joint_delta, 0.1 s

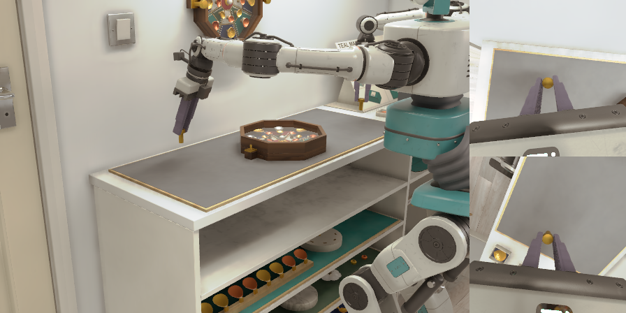R joints 110 56 -110 105 100 -84 -66, 448 -281 106, 0 0 -100, 92 39 0, 23. L joints 100 57 -103 79 83 -70 40, 612 425 105, 35 10 -93, 27 -96 0, 23. Torso joints 257. Base. Camera -614 1419 550, 67 -67 -32, -71 -71 -1

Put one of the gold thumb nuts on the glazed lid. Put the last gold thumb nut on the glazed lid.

R478401524486509514364477 L525500482655445424802477 B500500500
